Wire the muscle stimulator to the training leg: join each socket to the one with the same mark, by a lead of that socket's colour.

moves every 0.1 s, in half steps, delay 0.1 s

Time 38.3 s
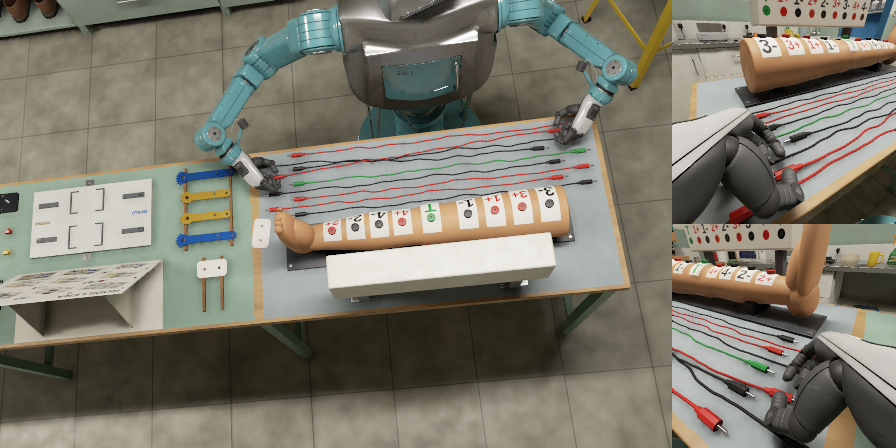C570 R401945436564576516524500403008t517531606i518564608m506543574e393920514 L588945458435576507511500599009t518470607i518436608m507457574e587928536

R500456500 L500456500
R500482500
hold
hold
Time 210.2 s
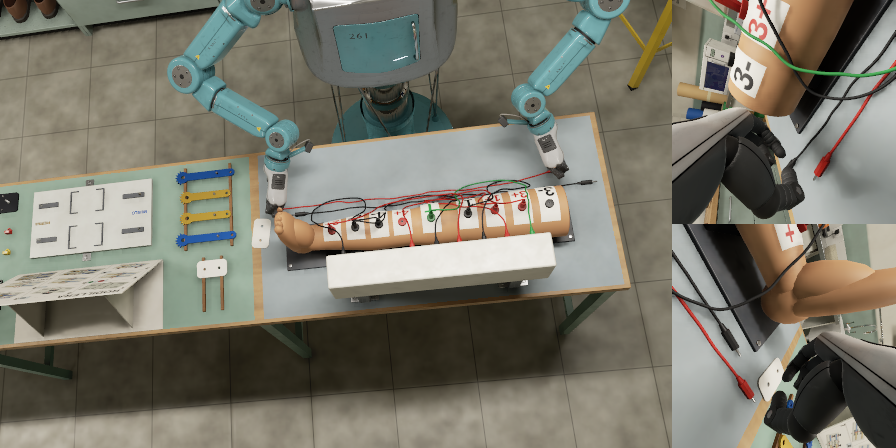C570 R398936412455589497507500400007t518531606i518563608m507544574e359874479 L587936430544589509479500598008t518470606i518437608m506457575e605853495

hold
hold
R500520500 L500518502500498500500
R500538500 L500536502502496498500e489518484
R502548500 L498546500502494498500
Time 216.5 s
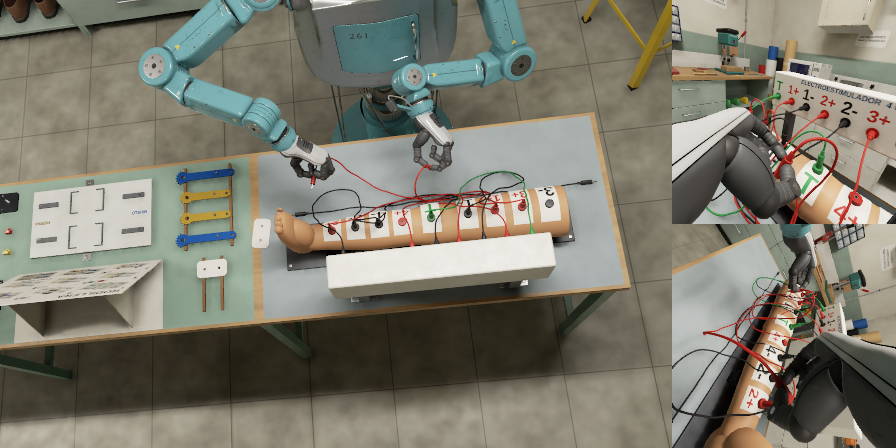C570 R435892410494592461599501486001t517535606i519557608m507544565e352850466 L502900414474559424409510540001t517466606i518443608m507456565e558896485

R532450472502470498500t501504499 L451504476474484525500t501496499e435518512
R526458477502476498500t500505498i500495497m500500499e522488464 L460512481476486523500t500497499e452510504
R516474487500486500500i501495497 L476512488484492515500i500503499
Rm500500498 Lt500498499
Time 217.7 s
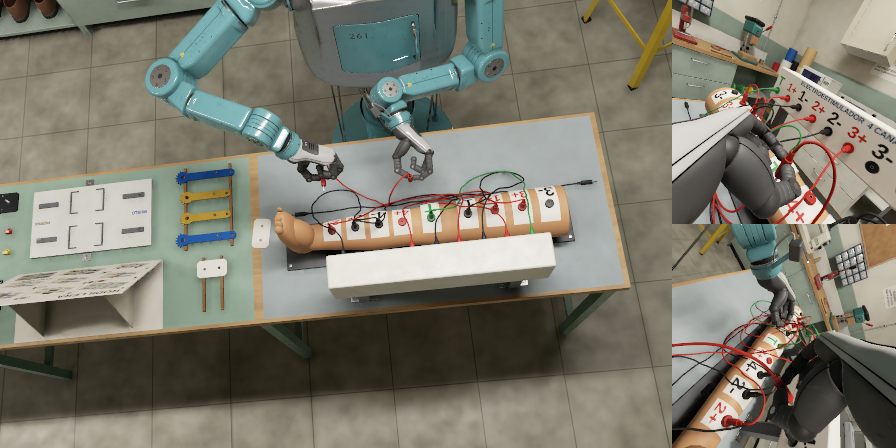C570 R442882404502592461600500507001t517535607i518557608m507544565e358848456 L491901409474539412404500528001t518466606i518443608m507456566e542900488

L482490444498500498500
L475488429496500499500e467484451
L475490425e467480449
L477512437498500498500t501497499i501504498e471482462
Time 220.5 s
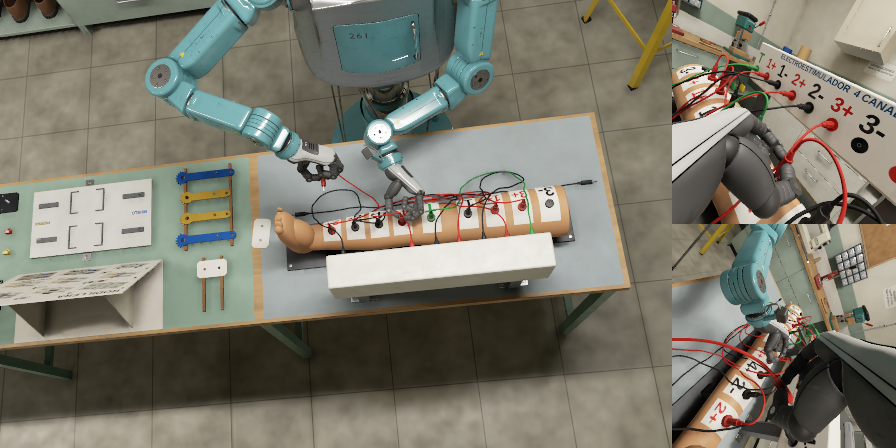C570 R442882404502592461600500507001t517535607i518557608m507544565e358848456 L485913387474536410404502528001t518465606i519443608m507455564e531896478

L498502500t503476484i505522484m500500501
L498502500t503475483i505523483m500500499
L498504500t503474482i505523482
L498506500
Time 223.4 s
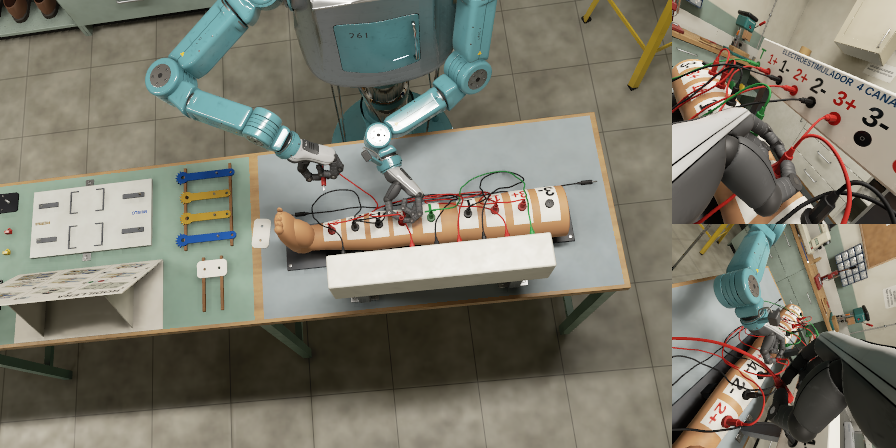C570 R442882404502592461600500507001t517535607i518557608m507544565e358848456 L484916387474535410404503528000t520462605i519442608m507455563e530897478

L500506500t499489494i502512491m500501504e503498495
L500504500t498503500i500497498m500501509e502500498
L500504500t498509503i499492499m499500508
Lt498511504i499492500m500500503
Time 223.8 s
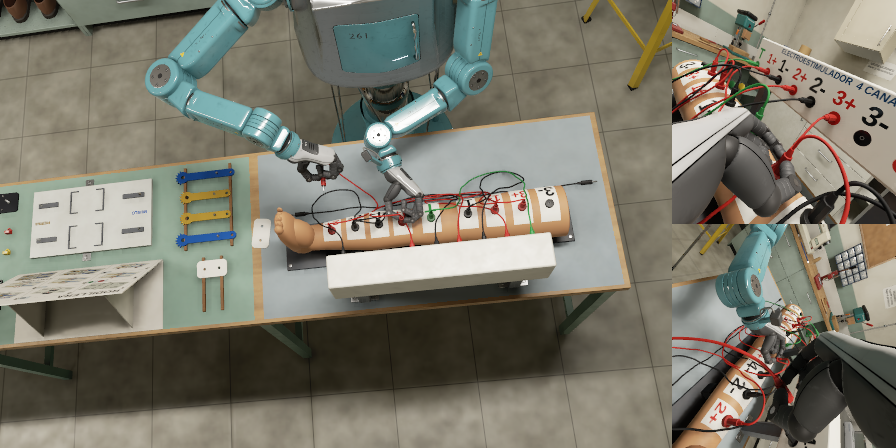C570 R442882404502592461600500507001t517535607i518557608m507544565e358848456 L484916387474536410404502529000t519464605i519441607m507457569e531896478

L500500502t498510503i498492501m500500504
L502498510t499503499i499497500
L508498521t500499498i500500501
L512492532i500502500
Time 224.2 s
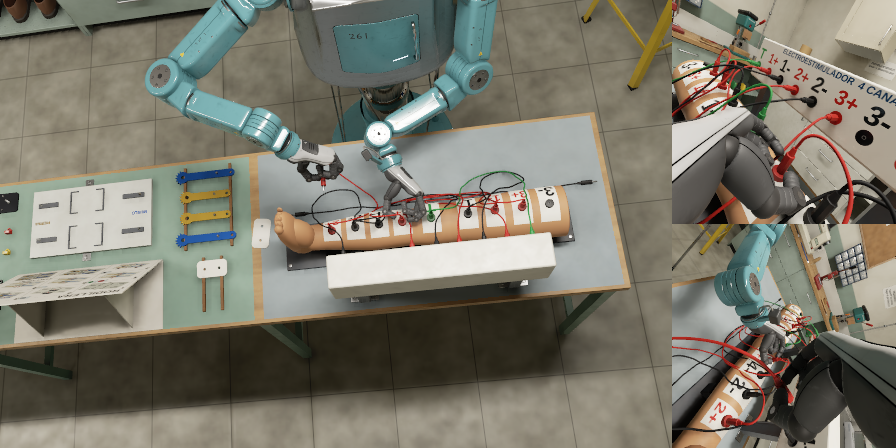C570 R442882404502592461600500507001t517535607i518557608m507544565e358848456 L485916389474536410404502528013t517473607i517433608m507457574e532897479

L516482542502500500500
L530468545507504493500
L548454544511510484500e572502516
L572448538516514477500e593492510
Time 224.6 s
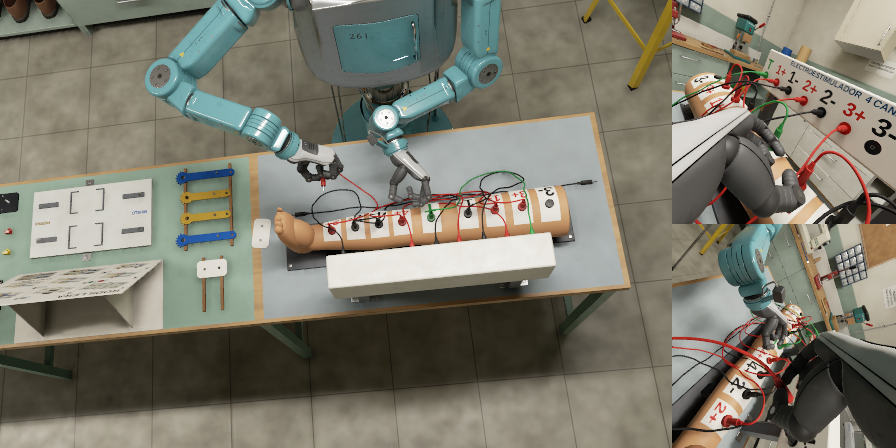C570 R442882404502592461600500507001t517535607i518557608m507544565e358848456 L490911398474540412405505531011t517472606i517434608m507457574e537899484

R502500498 L589450531520516474500t500499500i500502500e603484508
R505500493 L598456523520518474500t500500499i500502499e609474509
R510500488 L600464517519518472500t500498499i501504499m500500498e611462509
R513500483 L604472512519518472500t500501500i500501500m499500500e612452511
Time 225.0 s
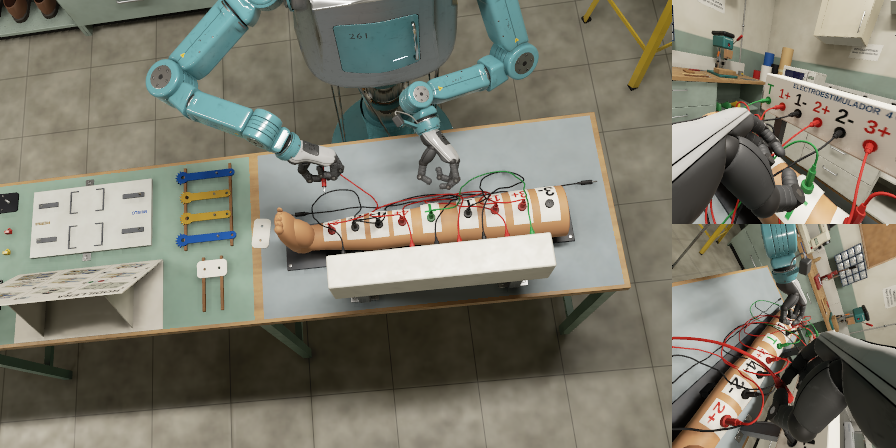C570 R443882403502592461600500507001t517535607i518557608m507544565e358848456 L509902404472557423412516544010t517471606i518436607m507457574e559896486

R515500481 L606480512519518472500t500498500i500502500m500500499e611440517
R519498480 L606488512521518472500t500499501i500499501m500500501e608430524
R520496478 L606492514521516472500t500499500i500502500e603420529
R522498476 L604494514521516472500i500499500e595410532
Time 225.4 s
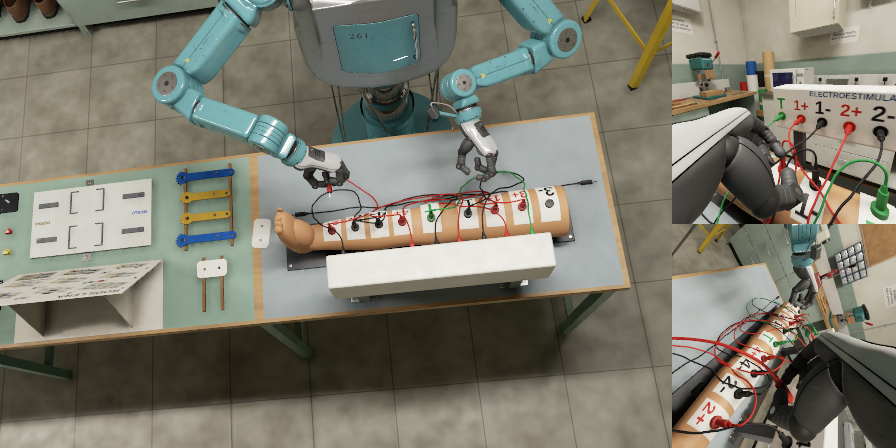C570 R447882399502592461600500507001t517535607i518557608m507544565e363849451 L534898408478575438425527560008t517469606i518437608m506457574e588879491

R522498474 L602498514520518474500e584404538
R521498472 L598502517522518474500e574400542
R523498471 L597508519521516472500e560402540
R525496471 L595510518521516472500
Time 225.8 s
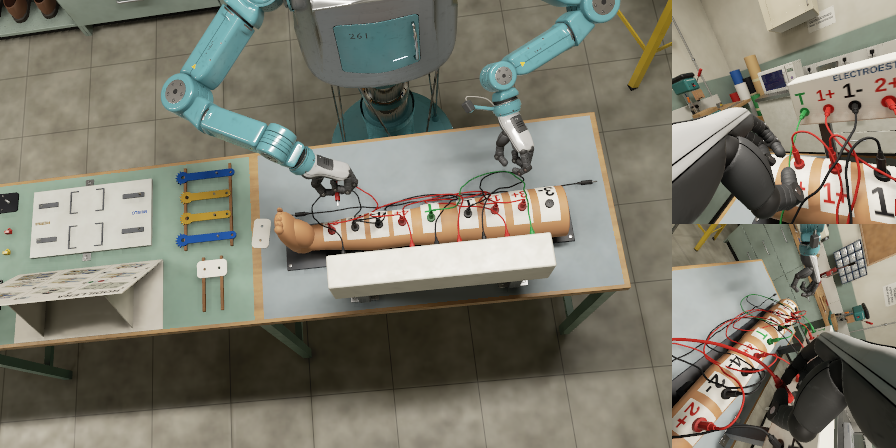C570 R451881393502592461600500507001t517535607i518557608m507544565e367850447 L553899412485586452437530572008t517470606i518437608m506457574e601863497

R525498471 L591516518521516472500
R523498471 L584522518521518472500
R523498471 L580528516522518474500
R523500470 L575536513522516474500
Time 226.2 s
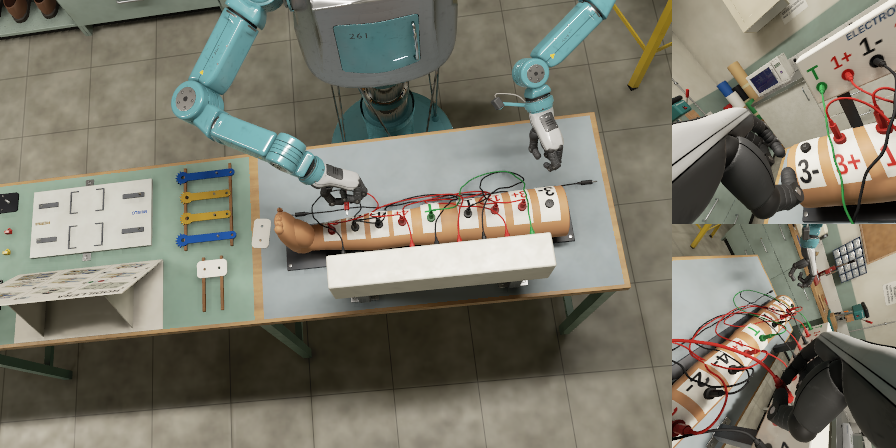C570 R456881387502592461600500507001t517535607i518557608m507544565e373850442 L573903417499594467453529584008t517470606i518436608m506457574e608845505

R521500468 L571542510522516474500
R519500468 L566550507522516474500
R519502470 L562556505524516473500
R515502473 L557562502524518473500
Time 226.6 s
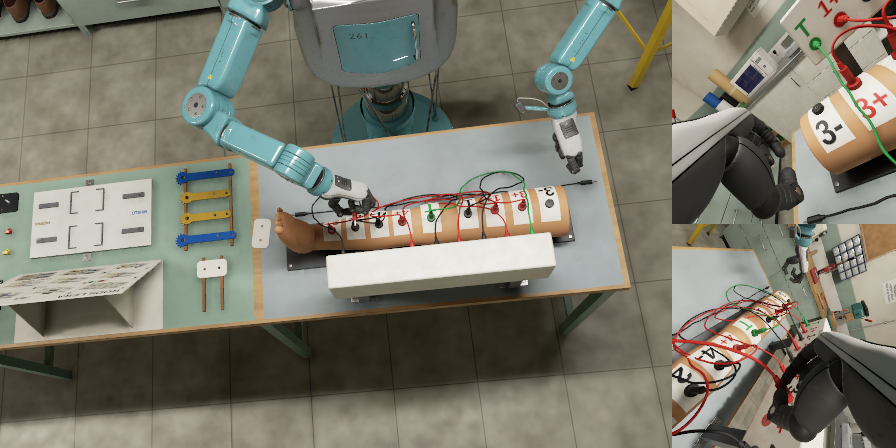C570 R461881380502592461600500507001t517535607i518557608m507544565e381850437 L590914419516597484471520593008t517470606i518436608m506457574e609841507

R514502473 L555566498521518472500
R510504476 L551568499521516472500
R506504479 L546566498521516472500
R505504481 L538564499522518474500
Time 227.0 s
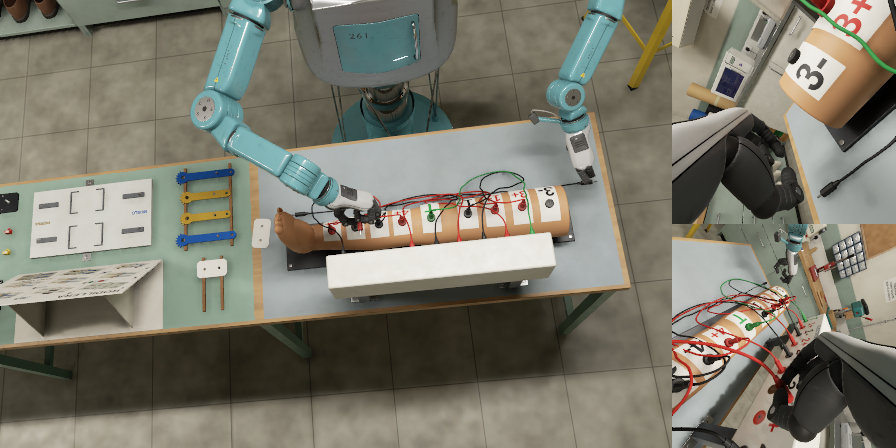C570 R464882375502592461600500507001t517535607i518557608m507544565e386850435 L602928420534594497486508599008t517470606i518436608m506457574e607849504

R503504483 L528556499520516474500
L514532500511510484500
L504510499
hold
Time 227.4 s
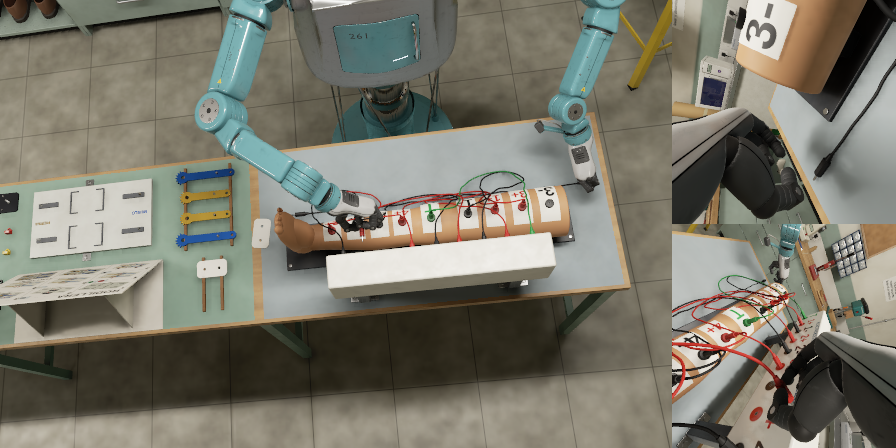C570 R464882373502592461600500507001t517535607i518557608m507544565e388850434 L606936420545589502495500600008t517470606i518436608m506457574e606854501

R500500500 L500500500500500500500
hold
hold
hold
hold
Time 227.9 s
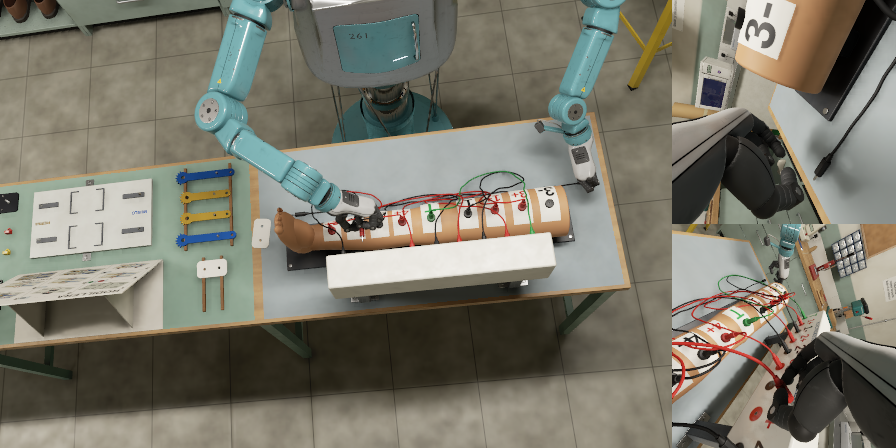C570 R464882373502592461600500507001t517535607i518557608m507544565e388850434 L606936420545589502495500600008t517470606i518436608m506457574e605854501

R497526496502498500500
R495554495504498499500
R495568493506498499500
R495566493506498499500
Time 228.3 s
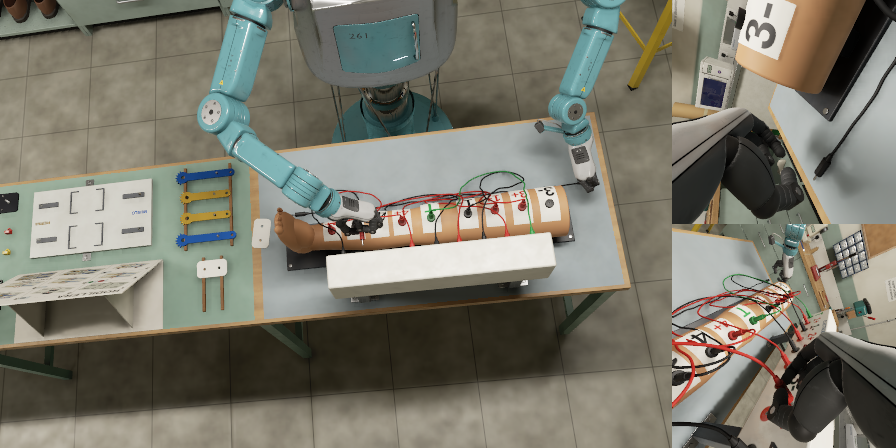C570 R463889372503593463600500508001t517535607i518557608m507544565e388852435 L606936420545589502495500600008t517470606i518436608m506457574e605854501

R495556495504498501500
R497540496502498500500
R498522498
hold
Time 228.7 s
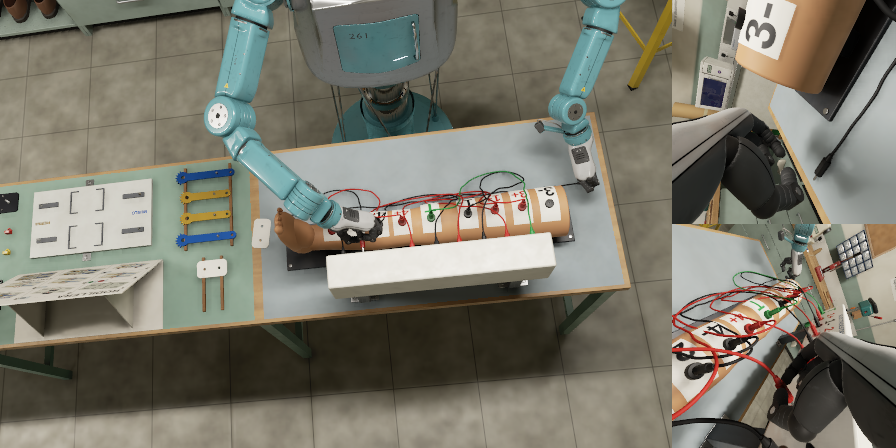C570 R463900371504594465600499509001t517535607i518557608m507544565e391857436 L606936420545589502495500600008t517470606i518436608m506457574e605854501

hold
hold
hold
R503504493502500502500
R506506487
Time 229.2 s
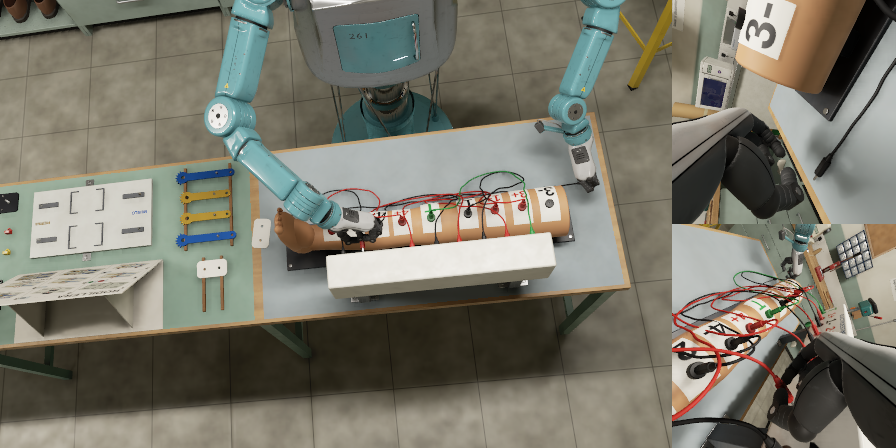C570 R463901370504594466600500509001t517535607i518557608m507544565e391857436 L606936420545589502495500600008t517470606i518436608m506457574e605854501

R508506486500500502500
R506504489
R504502489
R504502489
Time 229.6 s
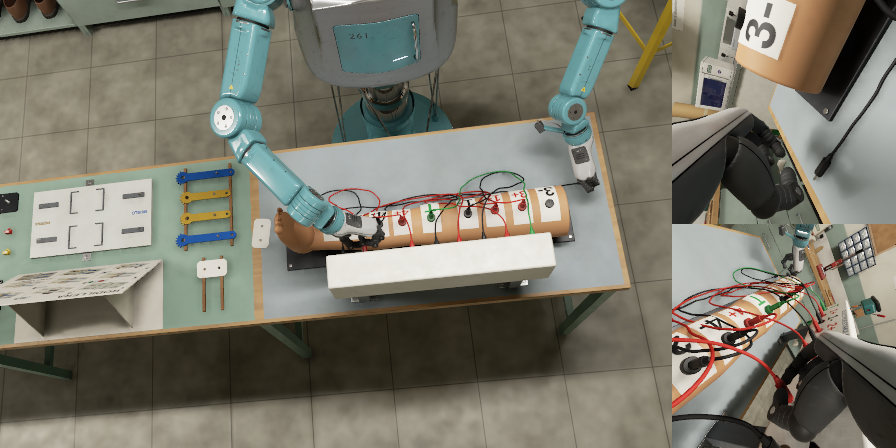C570 R464902368503594466600500509001t517535607i518557608m507544565e394857435 L606936420545589502495500600008t517470606i518436608m506457574e605854501

R502500489
R500500490
hold
R499500496
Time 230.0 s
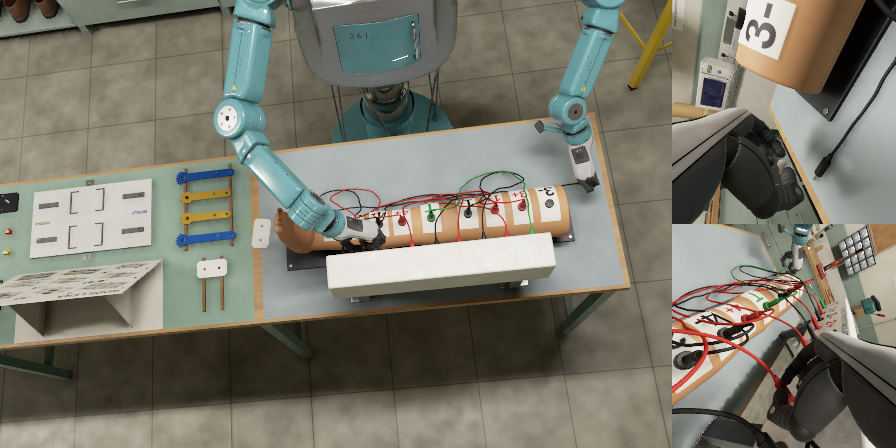C570 R464902366503594466600501509001t517535607i518557607m507544565e397856434 L606936420545589502495500600008t517470606i518436608m506457574e605854501

Ri501496498
Rt500504498
Rt500505498i501495498m500501499
Rt500507496i501493496
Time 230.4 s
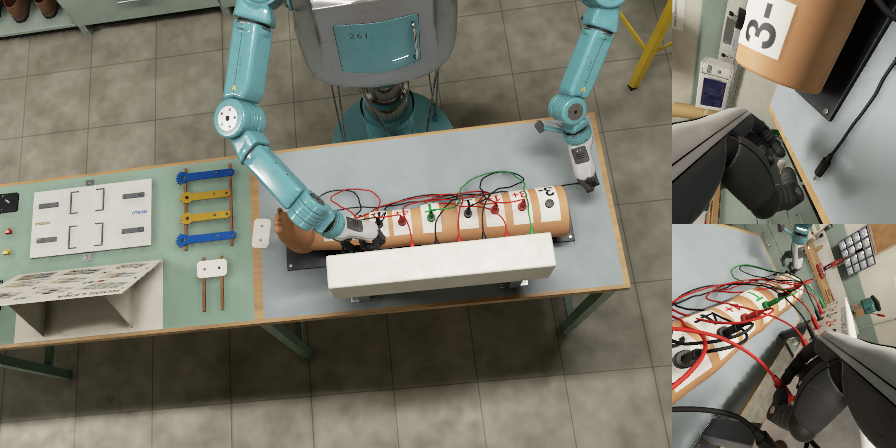C570 R464902366503594466600501509001t517535607i519557607m507544565e397856434 L606936420545589502495500600008t517470606i518436608m506457574e605854501

Rt501512494i502489494
R498502498t502518489i504484489
Rt502521487i504481487m500500499
R497502496t502519489i504483489
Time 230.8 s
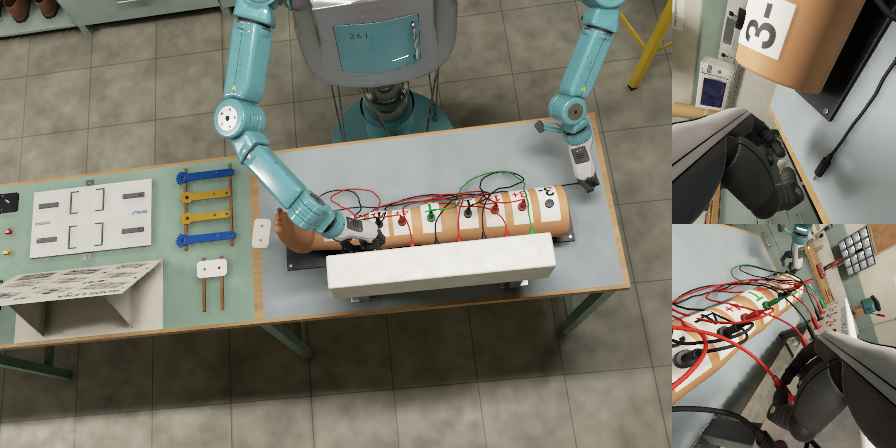C570 R464902366503594466600500509001t517535607i518557607m507545564e397856434 L606936420545589502495500600008t517470606i518436608m506457574e605854501

R499502494t502521487i504481487m500500499
R499502492t503523484i505479484
R498500490t504525482i506477482
R498500486i505477482
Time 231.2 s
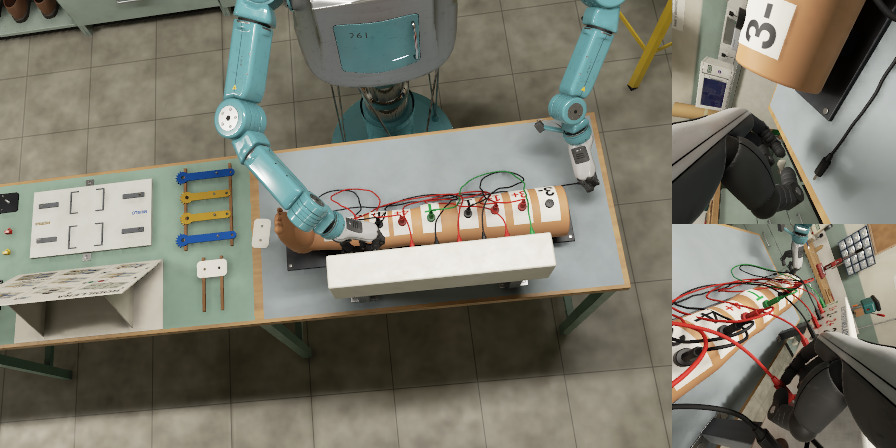C570 R464902365503594466600500509001t517535607i519557607m507545563e397856434 L606936420545589502495500600008t517470606i518436608m506457574e605854501

R497502482
R495500481
R494500479
R494496479t502522485m500500499
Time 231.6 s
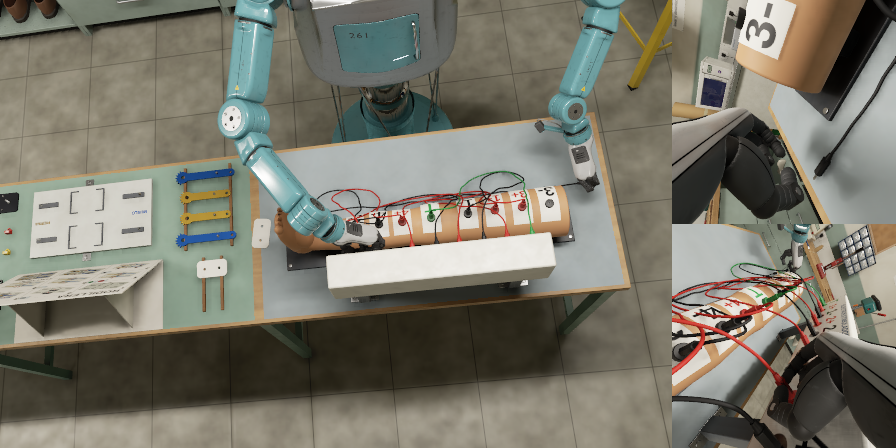C570 R464902363503594467600500510000t519537605i519558608m507545563e400856433 L606936420545589502495500600008t517470606i518436608m506457574e605854501

R495496481
R497496480
Rt502522484i505477482
hold
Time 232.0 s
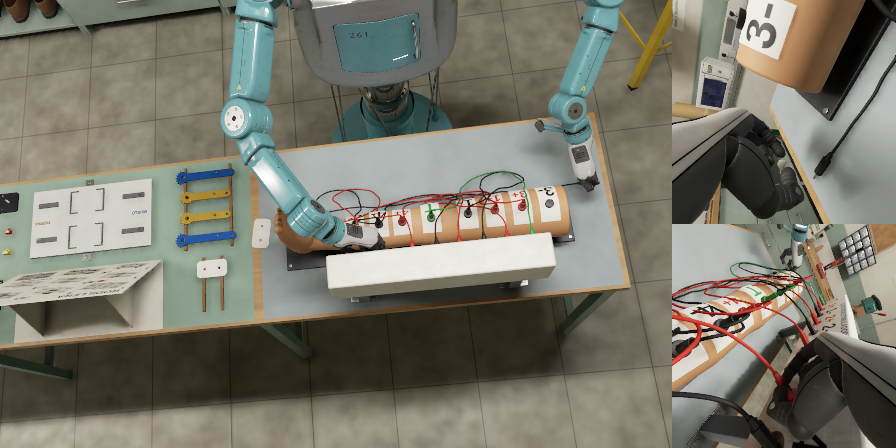C570 R464902363503594467599501510000t520538605i519558608m507545562e401855432 L606936420545589502495501600008t517470606i518436608m506457574e605854501

hold
R495498483
R495498481
R494498479
R494500477
R492498477
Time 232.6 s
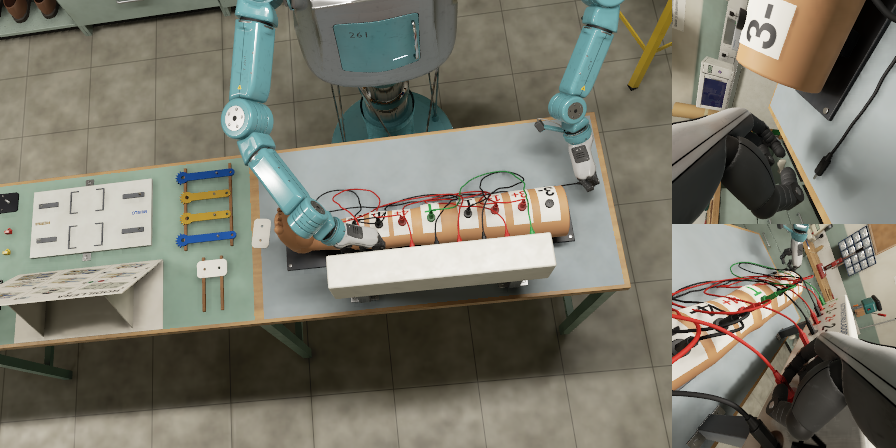C570 R464902362503594467599501510000t520538605i519558608m507545562e402855432 L606936420545589502495501600008t517470606i518436608m506457574e605854501

hold
R492496477
hold
R494496479
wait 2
R498498486t499512494i502487493
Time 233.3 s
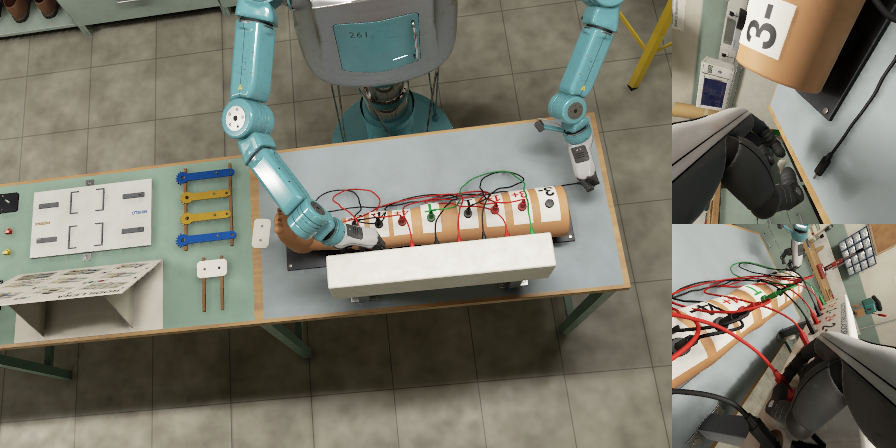C570 R464902362503594467599501510000t521538604i519558608m507545562e402855432 L606936420545589502495501600008t517470606i518436608m506457574e605854501

R501500496t500499500i500499500
R502500498i500501500
Rt500499500i499502500e496494499
R500504498t500498500
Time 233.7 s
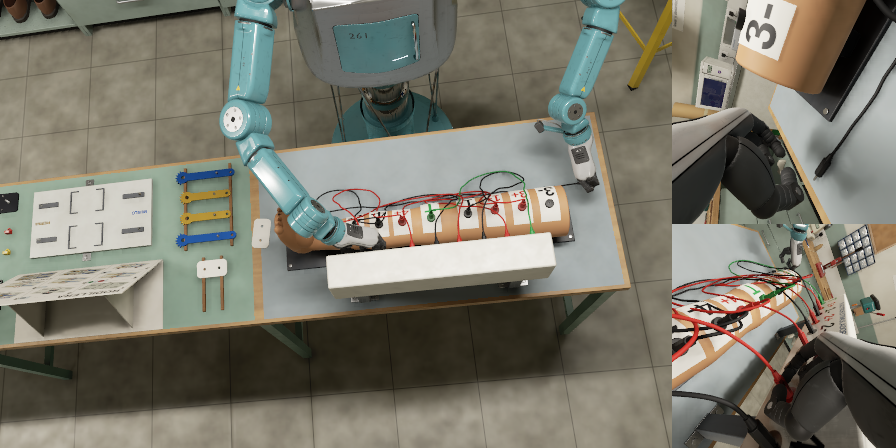C570 R464902362503594466600500509001t522536604i519559608m507545562e400856432 L606936420545589502495500600008t517470606i518436608m506457574e605854501

R500500500t500497501i499502500
R500492502t498492502i498507499m500499505
R500480502t497491503
R499464508t497495501i499504500m499499510
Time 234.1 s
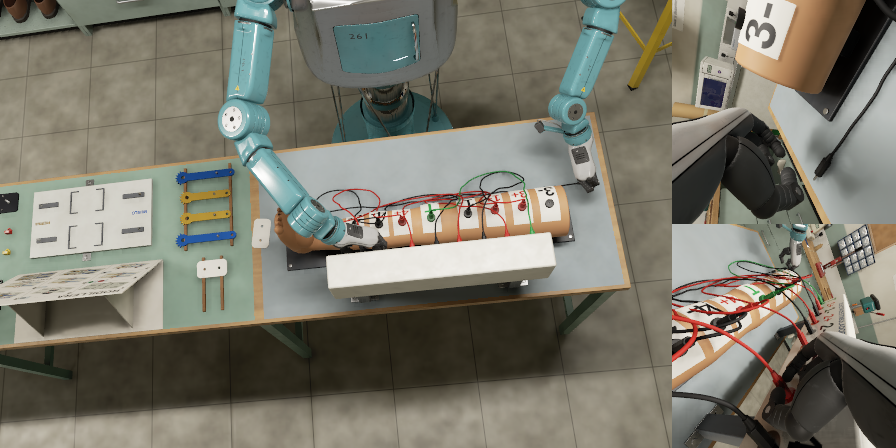C570 R464900362503594466600500509010t520529606i518565607m507544566e399854432 L606936420545589502495500600008t517470606i518436608m506457574e606854501

R497456517500502500500t498499500
R491460540500512502500m500500507
R485470564500524502500i500499500m500500503
R479484579500532502500t499501500
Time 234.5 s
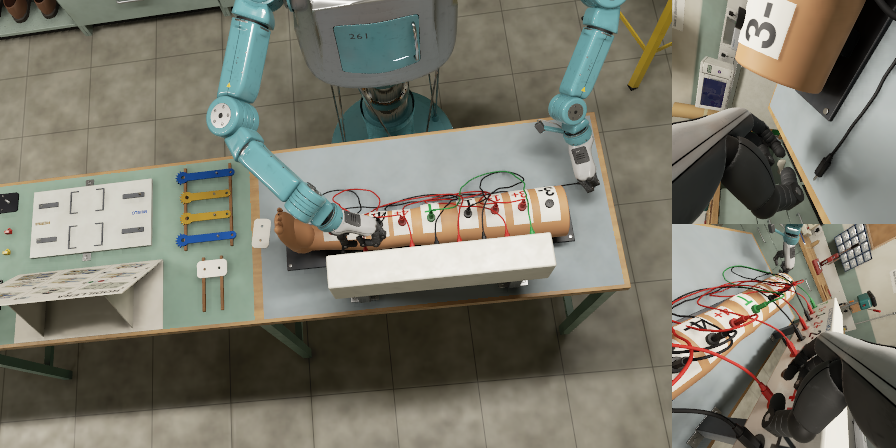C570 R462892370498594465600502500012t518528606i517566608m506543574e389853435 L606936420545589502495500600008t517470606i518436608m506457574e606854501

R474492582500534502500t499497500i500503500
R472498580500536502500t498491500i499508500
R469500577500538502500t498488502i498513502
R462504574500538502500t497484510i498516510
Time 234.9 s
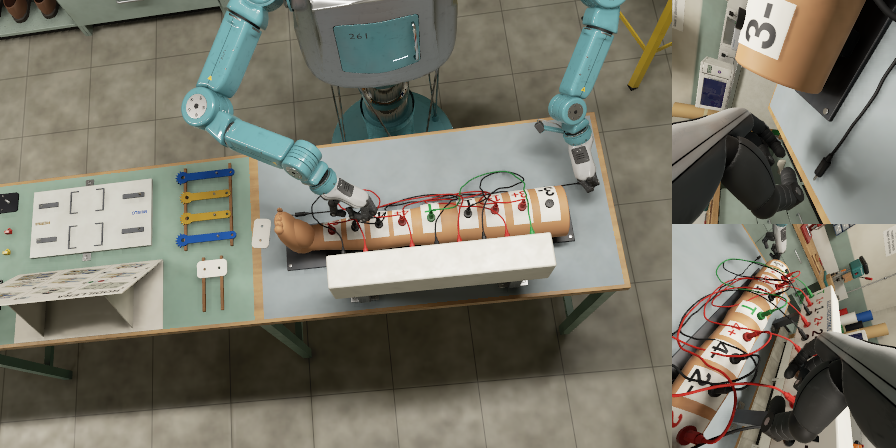C570 R455891387488593466596503474022t516521607i516573608m506543574e376854442 L606936420545589502495500600008t517470606i518436608m506457574e606854501

R459506568500536502500t499485515i499515516
R454512563500536502500t502487514i500509513
R451516557501536504500i500504507e465502533
R449520554501536504500t501497503i500502502
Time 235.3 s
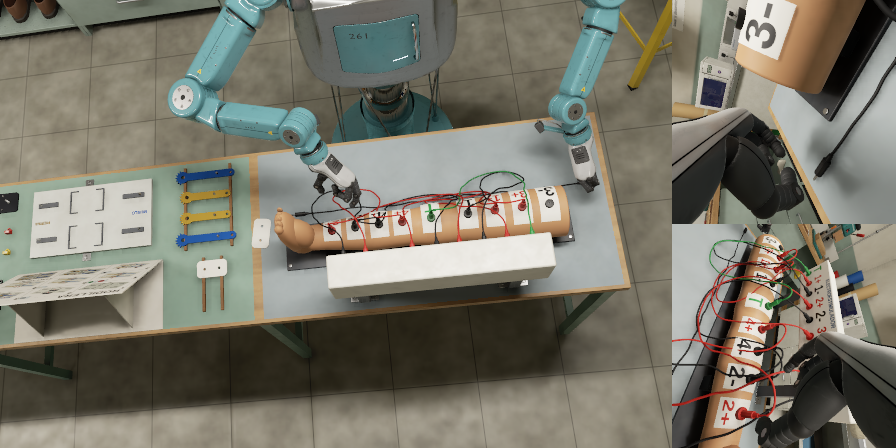C570 R445893401478593470586505449047t517504623i515589624m506543574e367855450 L606936420545589502495500600008t517470606i518436608m506457574e606854501

R448526550501538504500t500499502i500502501
R449534546500538502500
R450538541498536502500
R452542537499536504500t498500500
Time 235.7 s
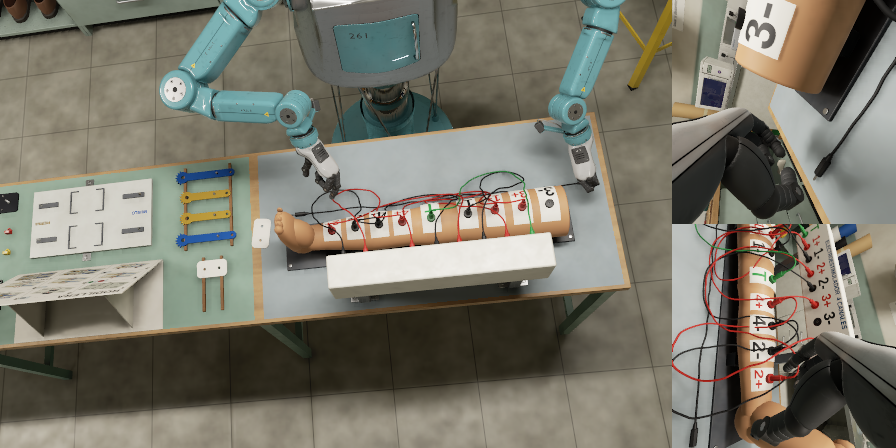C570 R434900411469592477569505428049t517503625i515591625m506543574e361858457 L606936420545589502495500600008t517470606i518436608m506457574e605854501

R455548530499536504500
R458556526496536503500
R461560521494536503500
R464564516495536505500
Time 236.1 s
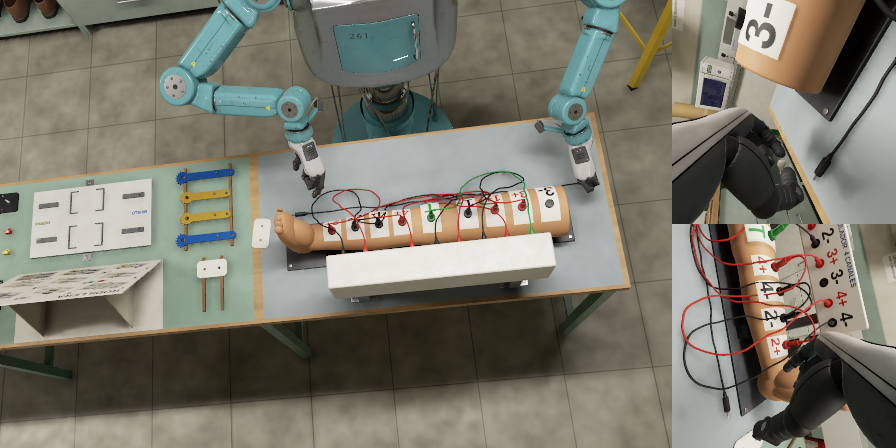C570 R425910416463591484550505414048t515503625i515591625m506543574e360862462 L606936420545589502495500600008t517470606i518436608m506457574e605854501

R468568512494536503500
R471570507494536503500e516532511
R472568505494536503500
R476562502494536503500
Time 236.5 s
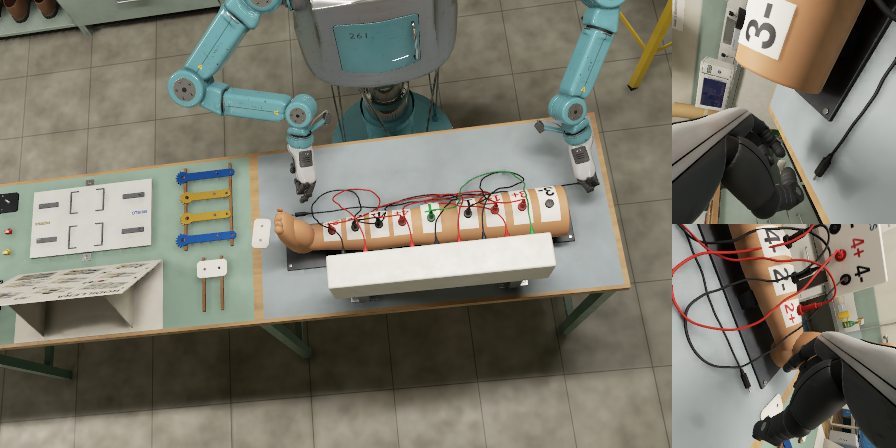C570 R417926419456590492522502402048t515503625i515591625m506543574e363871467 L606936420545589502495500600008t517470606i518436608m506457574e605854501

R482554501496532503500
R490532500498520502500
R498512498
R500502500
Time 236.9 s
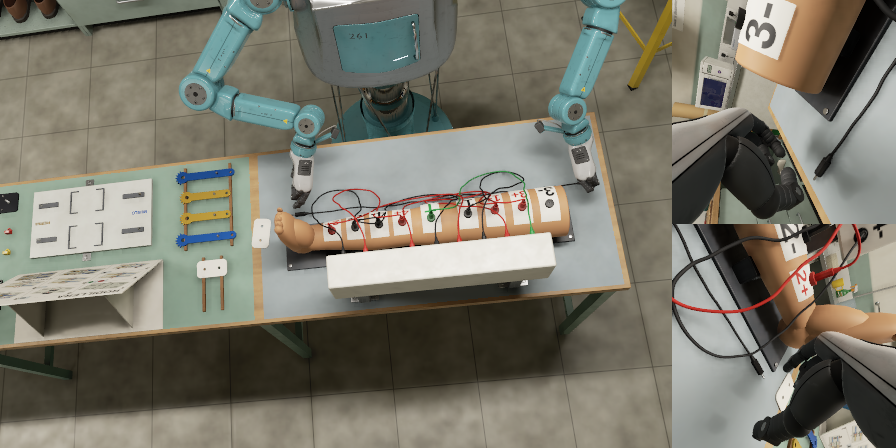C570 R415933419454589497506500400048t515503625i515591625m506543574e367876468 L606936420545589502495500600008t517470606i518436608m506457574e605854501

hold
R500502498
R499522492
R500540486500498498500
R501546482
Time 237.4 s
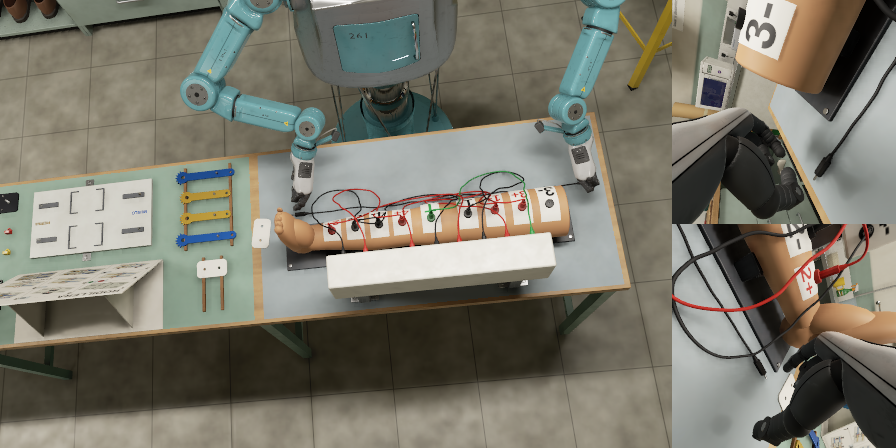C570 R415938418455589497507500400048t515503625i515591625m506543574e367877468 L606936420545589502495500600008t517470606i518436608m506457574e605854501

R500540478
R501532484
R501526492
R502520498
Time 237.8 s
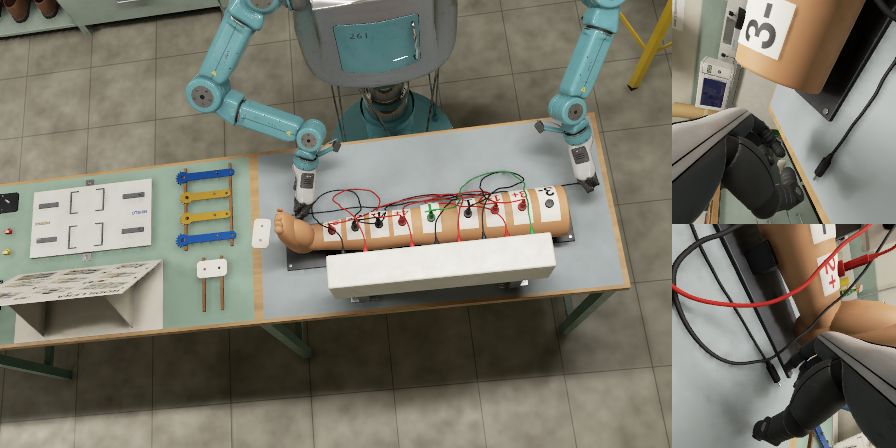C570 R415944415455589497507500400048t515503625i515591625m506543574e369879468 L606936420545589502495500600008t517470606i518436608m506457574e605854501

R500514502
R500506510
R499502518e494498503
R498500523e492496503
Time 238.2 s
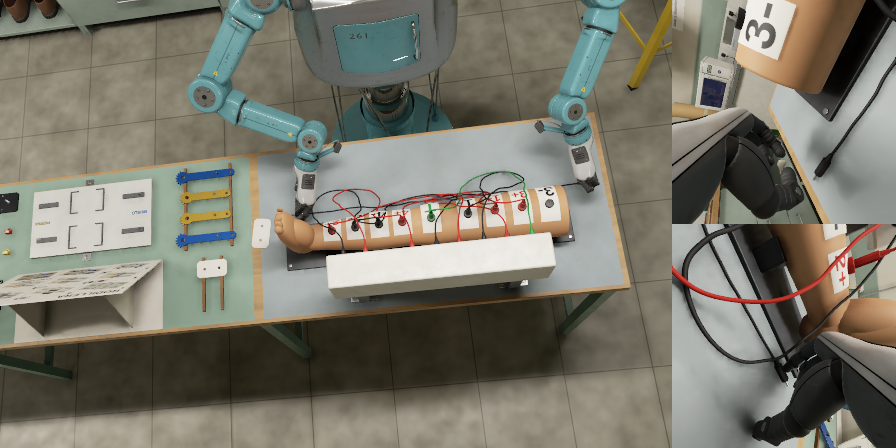C570 R415947416455589497507500400048t515503625i515591625m506543574e370880469 L606936420545589502495500600008t517470606i518436608m506457574e605854501

R498500521
R498500523
R500498520i500498497
R500488510t501504495i500492488
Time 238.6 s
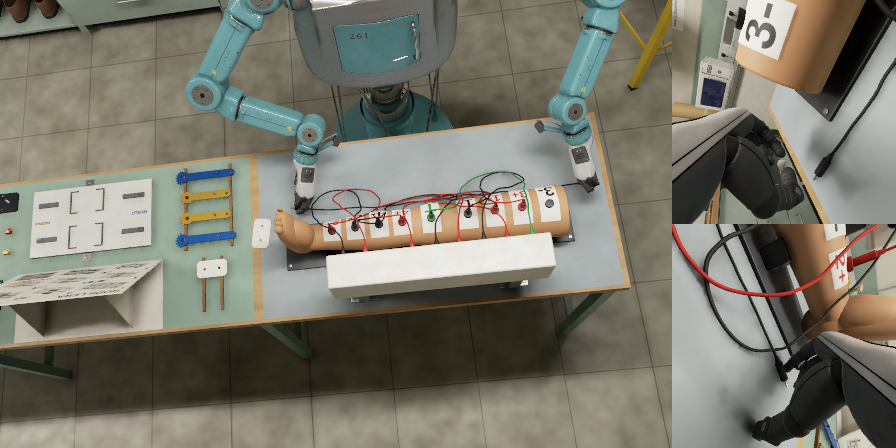C570 R415947420455589497507500400048t515503625i515591625m506543574e369879470 L606936420545589502495500600008t517470606i518436608m506457574e605854501

R500480498t501509488i501488482
R500478490500502500500t501511483i501490486
R500482488500504500500t500509486i501490493
R502484487500506500500t501510492i501490499
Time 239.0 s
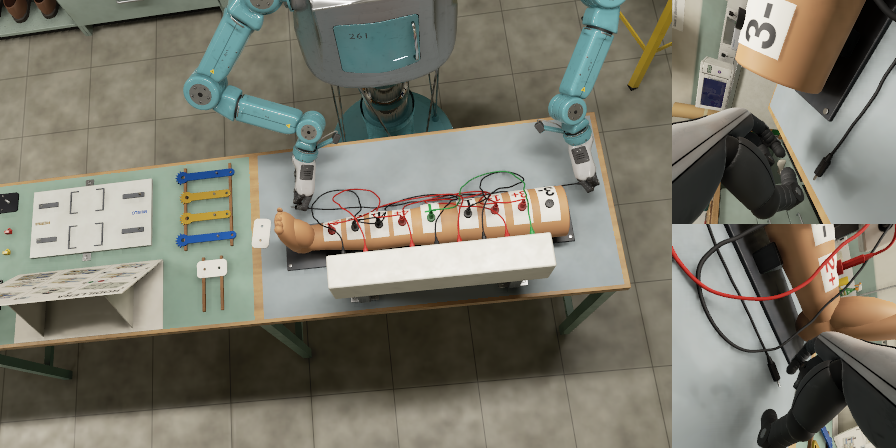C570 R414943420455589497506500400029t516515609i516576608m506543574e368878470 L606936420545589502495500600008t517470606i518436608m506457574e605854501

R502484489500506500500t501510497i501489500
R502484489500506500500t502511499i501495500
R500486490t501509500i501495500
R502488489500504500500
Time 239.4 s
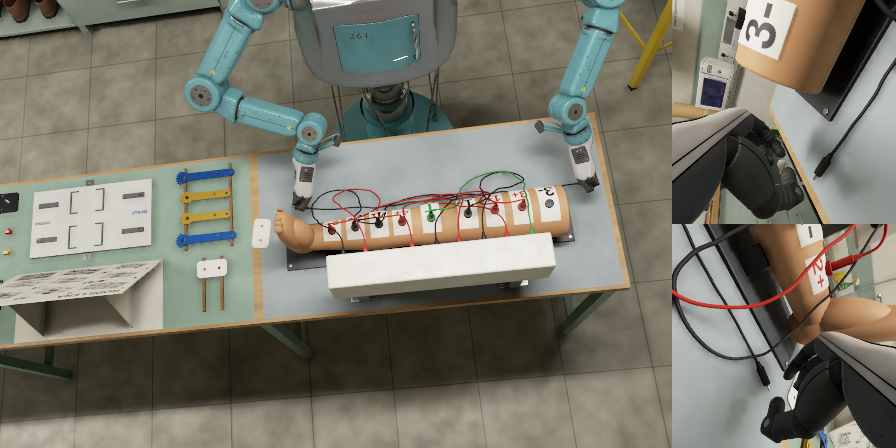C570 R415940418455589499502500400014t517526607i517567608m506543574e369878468 L606936420545589502495500600008t517470606i518436608m506457574e605854501

R500488488500506500500t499499500i500496499
R501490486500506500500t500504497i502488495m500500498
R501492486500504500500t500499500i500499500m500501500
R502492487500504500500t501504498i501497498m500501500
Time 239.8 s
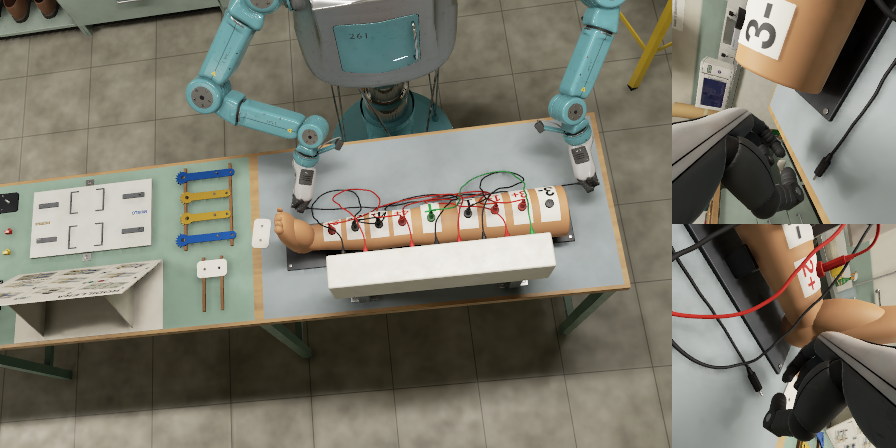C570 R415937415455589501498500400005t517531605i519558606m506543573e370878466 L606936420545589502495500600008t517470606i518436608m506457574e605854501

R500492488500506502500t500500501i499506502m500500501
R500494486
R502494487500504500500
R503496491
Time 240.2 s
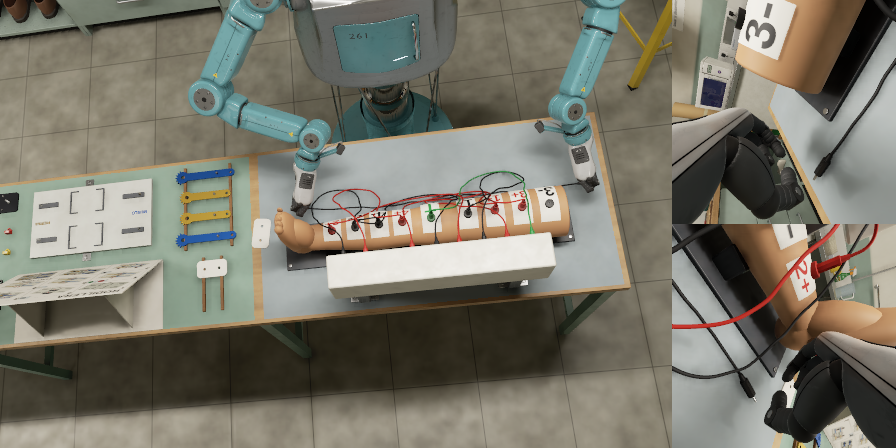C570 R415936412455589503495500400007t518531606i518563607m506543574e372878465 L606936420545589502495500600008t517470606i518436608m506457574e605854501

hold
hold
hold
R498518502498504500500 L500518500
R498538502498506500500 L498536502
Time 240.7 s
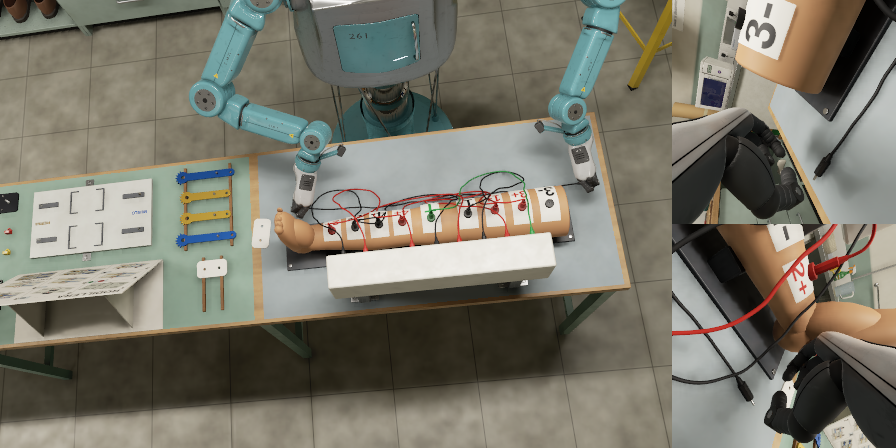C570 R415936412455589503494500400007t518531606i518564608m506543574e373879465 L606936420545589502495500600008t517470606i518436608m506457574e605855501

R500546502500506500500e516514501 L498546502502498500500
R500546502500506500500e518512499 L498544500
R500544500500504500500 L500542500
R502538500500502500500 L500538500
